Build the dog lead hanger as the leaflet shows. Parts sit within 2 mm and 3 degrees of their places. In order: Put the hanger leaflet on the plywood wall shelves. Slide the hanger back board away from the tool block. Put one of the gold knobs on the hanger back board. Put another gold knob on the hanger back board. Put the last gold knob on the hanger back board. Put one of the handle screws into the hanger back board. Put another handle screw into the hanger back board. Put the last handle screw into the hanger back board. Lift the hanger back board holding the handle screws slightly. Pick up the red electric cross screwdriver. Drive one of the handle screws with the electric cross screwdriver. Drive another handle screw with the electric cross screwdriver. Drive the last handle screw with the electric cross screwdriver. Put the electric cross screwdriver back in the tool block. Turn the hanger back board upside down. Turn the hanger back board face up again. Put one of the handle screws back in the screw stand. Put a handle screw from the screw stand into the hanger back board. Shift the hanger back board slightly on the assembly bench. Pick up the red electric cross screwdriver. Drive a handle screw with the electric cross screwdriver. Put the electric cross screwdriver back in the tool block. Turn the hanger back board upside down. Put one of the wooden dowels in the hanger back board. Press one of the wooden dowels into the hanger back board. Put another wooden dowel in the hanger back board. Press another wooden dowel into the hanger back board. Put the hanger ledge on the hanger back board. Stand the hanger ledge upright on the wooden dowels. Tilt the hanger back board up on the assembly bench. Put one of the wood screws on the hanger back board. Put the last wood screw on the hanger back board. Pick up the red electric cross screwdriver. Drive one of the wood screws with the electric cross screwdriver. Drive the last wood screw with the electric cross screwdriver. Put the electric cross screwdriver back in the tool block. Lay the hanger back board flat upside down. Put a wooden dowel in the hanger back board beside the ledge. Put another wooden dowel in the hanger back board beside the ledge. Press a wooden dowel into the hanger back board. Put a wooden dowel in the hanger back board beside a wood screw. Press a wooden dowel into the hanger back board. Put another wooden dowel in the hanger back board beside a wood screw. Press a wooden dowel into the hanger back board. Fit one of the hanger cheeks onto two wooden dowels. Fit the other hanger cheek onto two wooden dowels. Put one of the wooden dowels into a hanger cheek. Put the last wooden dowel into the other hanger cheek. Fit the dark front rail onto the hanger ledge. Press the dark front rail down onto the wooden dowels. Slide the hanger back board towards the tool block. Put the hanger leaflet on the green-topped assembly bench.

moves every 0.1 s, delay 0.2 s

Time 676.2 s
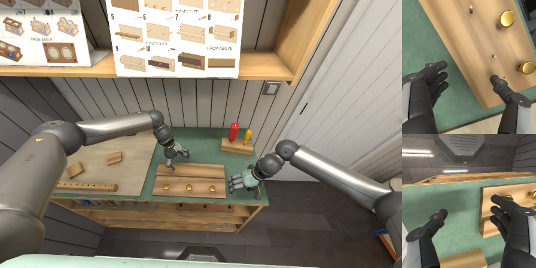C547 R546673323468595501405468500084t500448645i523549646m500550647r477550647e619595271 L468671356521598499438513423083t500551645i523451647m500450647r477451646e403572310 E502547

R476488545500502508500 L486496502505516494500e488493495
R478491543500502507500 L485496502505516494500
R480497538501502506500 L485495502505516494500
R485504528501502505500 L485496502506516494500
R492510515 L484496502506516494500
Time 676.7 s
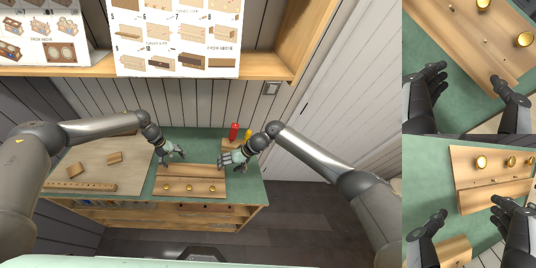C547 R535667345455589502411455504084t500448645i523549646m500550647r477550647e606595285 L461670358530595499421524443083t500551645i523451647m500450647r477451646e395569306 E502547

R497512505 L484495502506515494500
R500508500 L484495502507515494500
L483496503507516494500
L483496503507516495500
R500500499 L483496504507515495500
